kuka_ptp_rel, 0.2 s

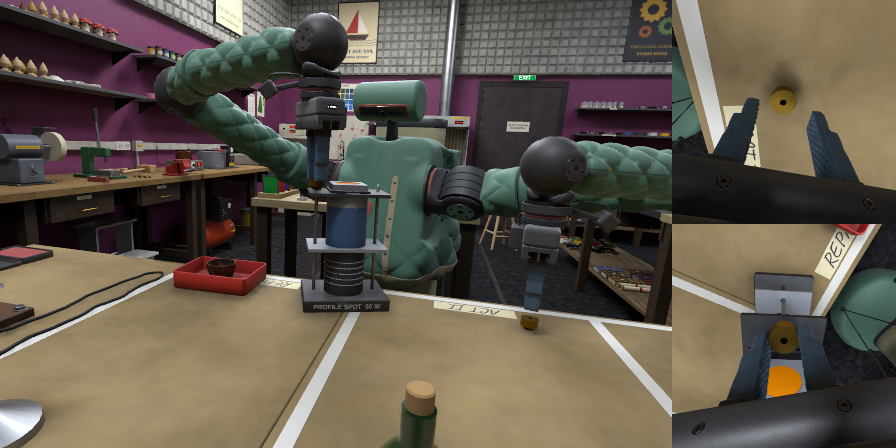R joints 117 19 -92 96 -64 93 -63, 682 101 231, 0 0 -100, -63 -78 0, 26. L joints 131 78 -122 123 101 -92 132, 589 454 54, 0 0 -100, 100 -1 0, 44. Torso joints 459. Base. Camera 1277 449 280, -87 -45 -19, -47 88 4

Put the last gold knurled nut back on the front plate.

R: PTP_REL {A1 2.84, A2 -0.17, A3 -3.36, A4 0.00, A5 2.28, A6 -2.56, A7 23.07}
R: GRIP(20.1)
L: PTP_REL {A1 0.11, A2 -0.03, A3 0.07, A4 -0.07, A5 0.14, A6 -0.14, A7 -0.03}
SET_torso({t1 -1.9})
